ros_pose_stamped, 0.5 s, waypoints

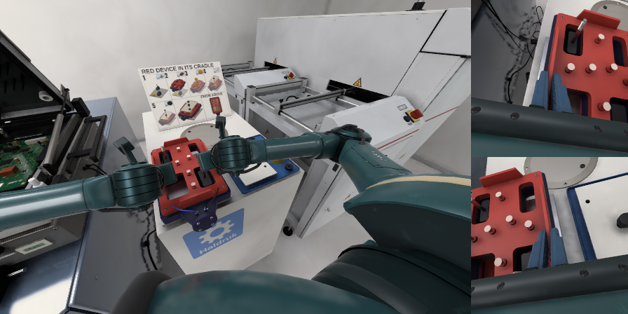R 481 -143 97, 77 0 -64, 0 -100 0, 6. L 482 28 94, 76 0 -65, 0 -100 0, 7. Base. Head -27 40. Camera 105 -38 428, 68 -34 -65, -45 -89 0
right_pose: {position: {x: 0.4808, y: -0.1433, z: 0.0967}, orientation: {x: 0.906, y: -0.001, z: 0.423, w: 0.001}}
right_gripper: {position: 0.0058}
left_pose: {position: {x: 0.4822, y: 0.0285, z: 0.0942}, orientation: {x: -0.907, y: 0.001, z: -0.421, w: 0.001}}
left_gripper: {position: 0.0066}
base: {forward: 0.0000, left: 0.0000, turn_left: 0.000}
head: {pan: -0.467, tilt: 0.704}

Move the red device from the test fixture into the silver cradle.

right_pose: {position: {x: 0.4803, y: -0.1418, z: 0.0950}, orientation: {x: 0.907, y: 0.002, z: 0.422, w: -0.001}}
right_gripper: {position: 0.0208}
left_pose: {position: {x: 0.4827, y: 0.0279, z: 0.0908}, orientation: {x: -0.907, y: 0.001, z: -0.421, w: 0.006}}
left_gripper: {position: 0.0138}
